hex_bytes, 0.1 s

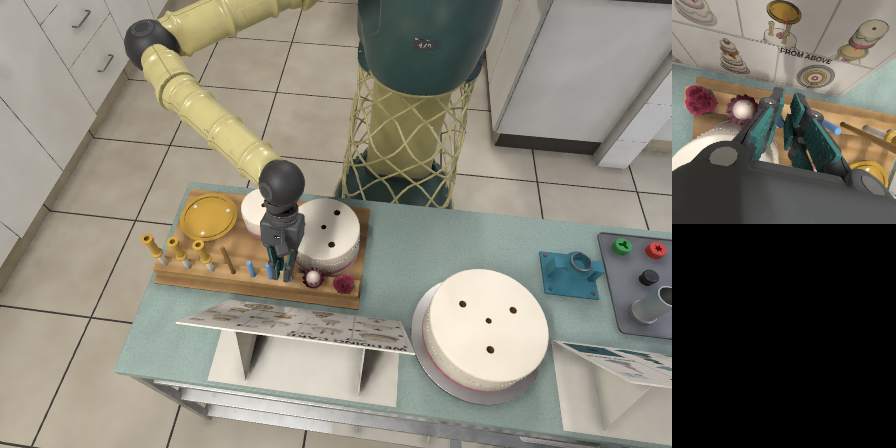R -121 856 428, -7 95 -30, -97 0 22, 12. Camera 991, 0 84 54, 100 1 0

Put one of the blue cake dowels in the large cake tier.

8437E472280E8047D8FFF
